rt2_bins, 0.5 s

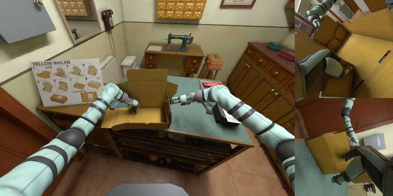R 529 -170 118, 43 32 -84, -10 94 31, 61, tips 12 2 105, 18 76 106, 4 76 105. L 555 71 26, 10 -14 -99, 8 99 -13, 0, tips 25 -32 102, 17 -35 103, 5 -28 99. Base. Head 0 40. Camera 116 -2 566, 71 0 -70, 0 -100 0

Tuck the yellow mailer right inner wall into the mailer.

0 126 169 104 95 123 116 57 128 128 128 128 128 128 128 127 128 128 128 128 128 128 128 255 128 128 128 128 128 128 128 128 128 128 128 128 128 128
